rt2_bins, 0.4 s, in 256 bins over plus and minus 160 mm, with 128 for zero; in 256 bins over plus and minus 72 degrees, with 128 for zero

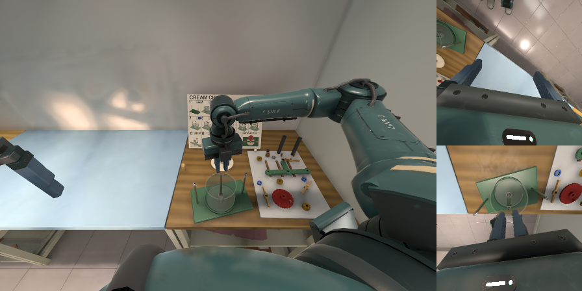R 391 -178 1063, 0 0 -100, -19 -98 0, 16. L 338 214 1230, 0 0 -100, 0 100 0, 110. Base. Camera 106 -35 1439, 69 -31 -66, -42 -91 0

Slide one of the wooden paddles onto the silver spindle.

0 128 128 128 128 128 128 218 128 128 128 128 128 128 0 139 153 117
